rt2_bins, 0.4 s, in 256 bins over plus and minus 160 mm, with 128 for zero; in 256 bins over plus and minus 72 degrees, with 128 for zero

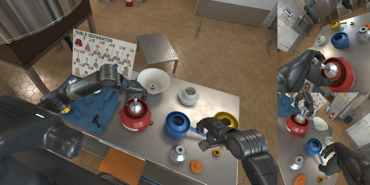R 398 -329 194, 1 0 -100, 86 50 1, 26, tips 15 26 124, 24 67 125, 7 67 125, -10 41 66, -21 40 59. L 470 -3 158, -4 -1 -100, -72 70 3, 69, tips 15 -5 125, 24 -89 126, 6 -89 125, -10 -40 66, -21 -39 59. Base. Camera 62 -188 810, 56 23 -79, 39 -92 1

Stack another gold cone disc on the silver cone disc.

0 128 128 128 128 128 128 185 128 128 128 128 128 128 128 128 128 128 128 128 128 128 128 118 160 170 128 128 128 72 128 128 128 128 128 128 128 128 128 128 128 128 128 128 128 128 128 128
